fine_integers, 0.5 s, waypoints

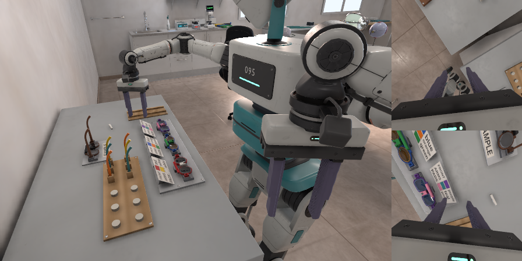R 419 -472 76, -1 0 -100, 82 -57 0, 62. L 319 371 220, 1 0 -100, 87 -50 0, 60. Base. Camera 581 566 534, -35 -80 -48, -91 42 -3
41914,-47156,7647,-27827,-14512,72,6241,31872,37089,21987,27195,15710,84,5989,0,0,0

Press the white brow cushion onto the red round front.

41809,-47256,7646,-27829,-14507,27,6241,32064,37005,21981,27216,15721,73,5989,-2,0,429
